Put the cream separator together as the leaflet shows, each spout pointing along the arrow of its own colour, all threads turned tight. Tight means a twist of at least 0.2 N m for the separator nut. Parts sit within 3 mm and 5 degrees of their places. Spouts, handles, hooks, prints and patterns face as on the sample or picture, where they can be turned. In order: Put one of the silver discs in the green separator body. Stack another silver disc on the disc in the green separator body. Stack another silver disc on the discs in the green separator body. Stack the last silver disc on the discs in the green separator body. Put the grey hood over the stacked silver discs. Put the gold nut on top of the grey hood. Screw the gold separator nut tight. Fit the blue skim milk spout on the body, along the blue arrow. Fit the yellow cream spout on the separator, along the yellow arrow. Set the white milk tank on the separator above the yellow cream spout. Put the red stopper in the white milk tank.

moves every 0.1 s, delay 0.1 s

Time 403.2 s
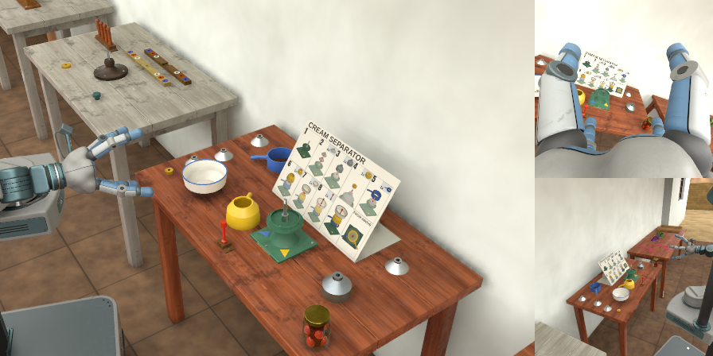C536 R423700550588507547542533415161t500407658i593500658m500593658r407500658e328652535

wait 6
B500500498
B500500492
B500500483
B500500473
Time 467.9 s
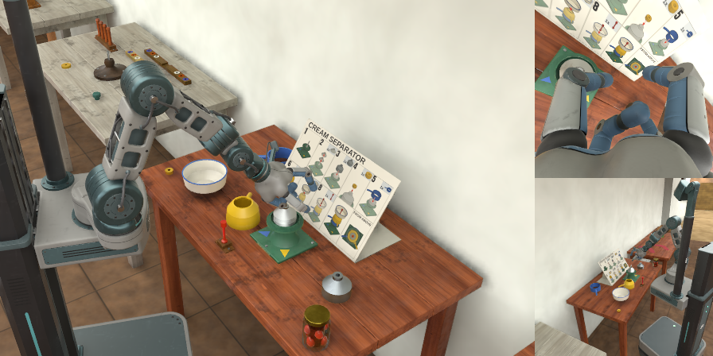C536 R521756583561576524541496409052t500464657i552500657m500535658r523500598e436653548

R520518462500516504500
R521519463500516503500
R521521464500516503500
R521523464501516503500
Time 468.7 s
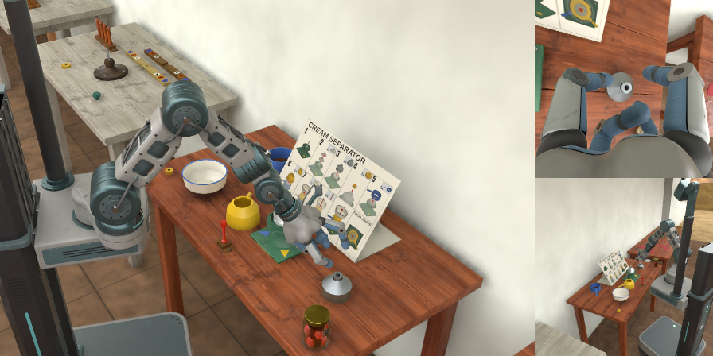C536 R538774552558582500500500400052t500464657i552500657m500535658r523500598e455664546

R507511491500501500500
R503506496
hold
hold
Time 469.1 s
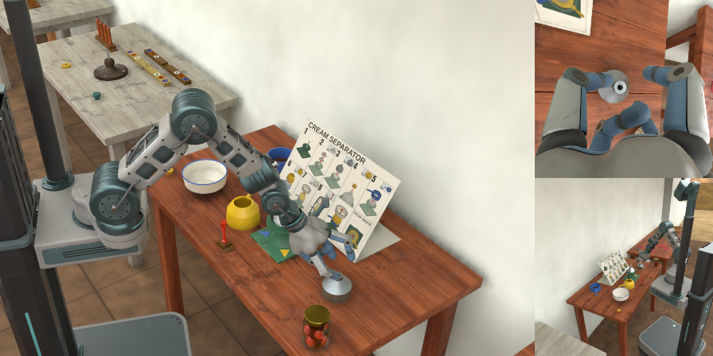C536 R541778549557582499498500400052t500464657i552500657m500535658r523500598e460668545

hold
R501503501
R502507501
R504512500
R505515500
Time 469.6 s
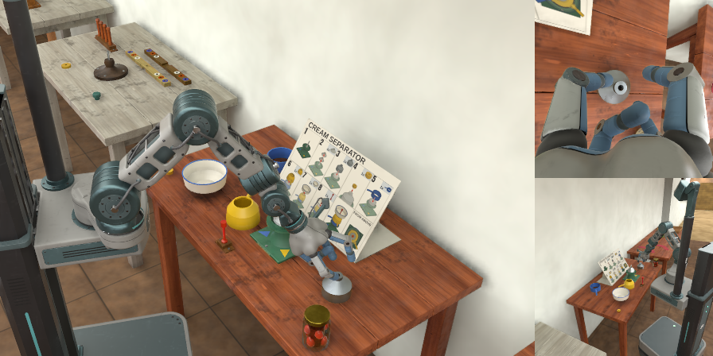C536 R541780549557582499498500400052t500464657i552500657m500535658r523500598e461669545

R505515500
R504513500
R503509500
R502507500e503506500
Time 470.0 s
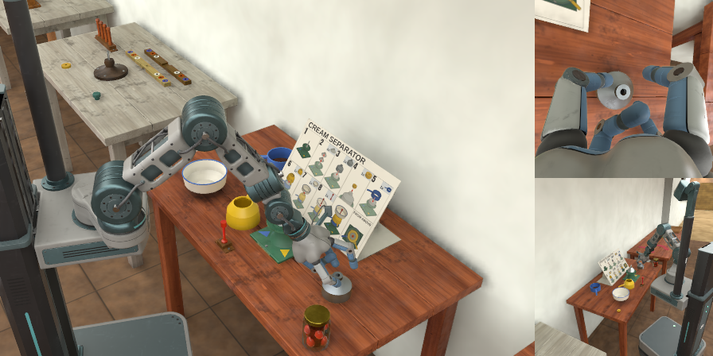C536 R544786549557582499498500400052t500464657i552500657m500535658r523500598e466674546

Re499505499
hold
R500500500
hold
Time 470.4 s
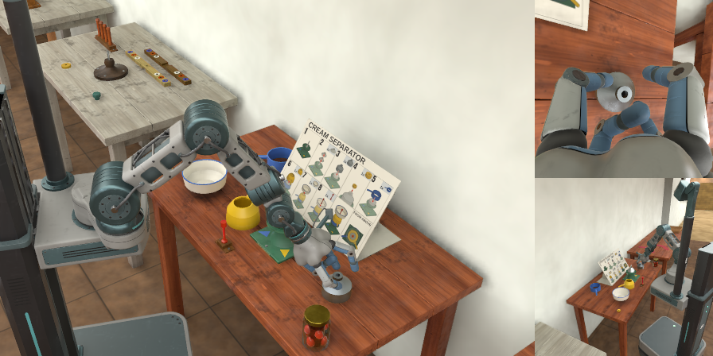C536 R544788549558582499498500400052t500464657i552500657m500535658r523500598e466675545

Rt500510500m500492501
Rt500515500
Rt500514500m500493501
Rt500508500m500491500
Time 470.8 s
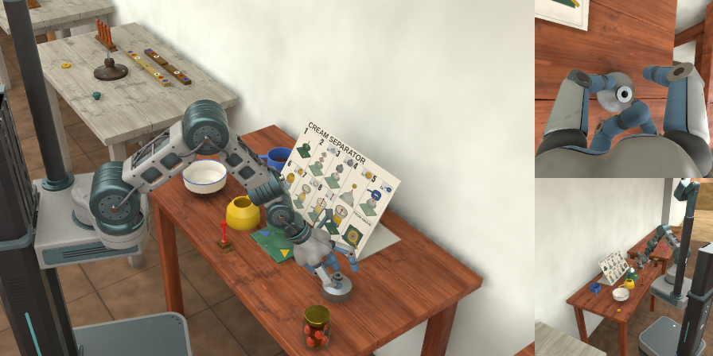C536 R544788549557582499498500400039t500472658i552500657m500530658r523500598e466675545

Rm500490499
Rt500503500
Rt500503499m500493499
Rt500504499m500491498
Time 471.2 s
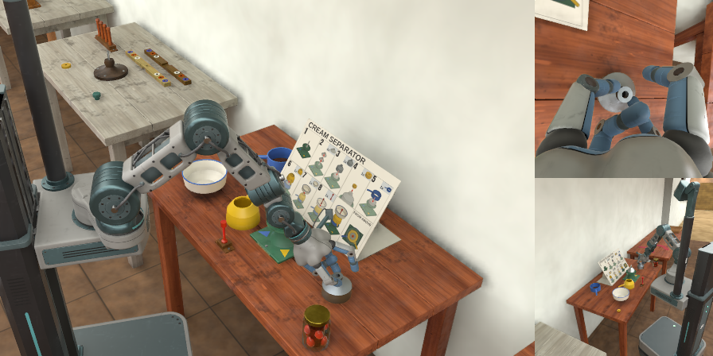C536 R544788549557582499498500400024t500479658i552500657m500522659r523500598e466675545

Rt500505498m500488496
Rm500485494
Rt500507496m500484492
hold
Rt500509495m500486493
